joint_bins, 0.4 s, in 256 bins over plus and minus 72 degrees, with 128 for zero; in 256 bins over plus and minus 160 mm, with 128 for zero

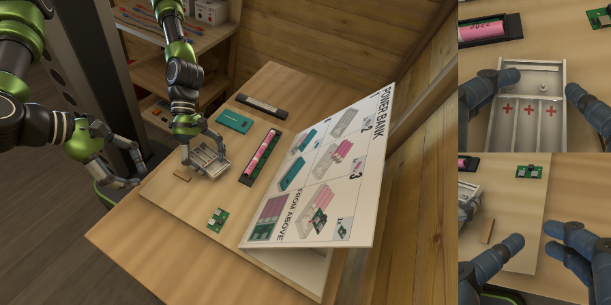R joints 44 -16 102 55 -101 20, 417 -308 129, 69 15 -71, 21 -98 0, 18, tips 0 -18 146, 12 17 147, -12 17 147. L joints -44 7 67 31 -26 79, 507 -141 50, 69 -8 -72, -23 -97 -11, 53, tips 0 37 145, 12 -22 145, -12 -44 147. Torso joints 820. Base. Camera 695 -467 555, -25 58 -77, 87 48 8

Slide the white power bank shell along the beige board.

128 128 128 128 128 128 37 128 128 128 128 128 128 128 128 128 125 126 126 95 136 170 89 128 132 128 128 125 129 128 124 128 128 128 128 128
